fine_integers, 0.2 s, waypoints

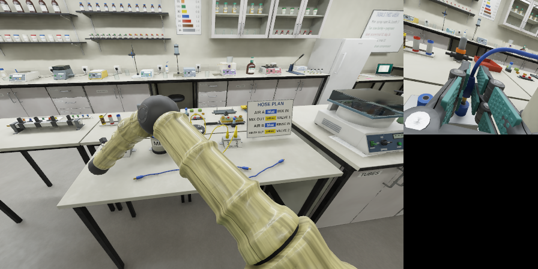R 999 146 105, 94 -35 -1, -35 -94 0, 14. Base. Head -20 32. Camera 134 -31 600, 79 -30 -53, -35 -94 0
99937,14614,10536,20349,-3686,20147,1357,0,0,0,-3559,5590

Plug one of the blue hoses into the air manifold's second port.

99952,14600,10009,20369,-3688,20135,0,-3,-3,0,-3545,5595
